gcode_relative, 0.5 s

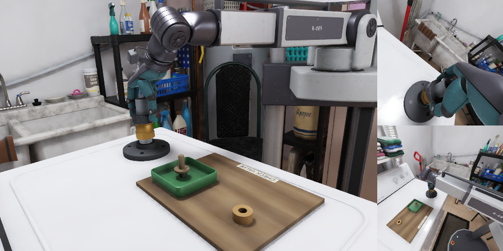R 439 -537 104, 2 -1 -100, -60 -80 0, 56, tips 12 12 122, 25 82 123, 7 84 123, -8 29 65, -17 31 56. Camera 1085 -270 287, -93 -21 -30, -21 98 -4

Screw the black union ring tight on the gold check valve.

G91 G1 X-6.3 Y5.5 Z67.4 A0.4 B0.4 C13.8 S84.7
M100 (thumb) 2.2 -15.8 -0.1
M100 (index) -0.7 15.8 -2.1
M100 (middle) 0.0 16.7 0.1
M100 (ring) -1.0 0.5 10.2
M100 (little) -0.7 -1.1 9.7
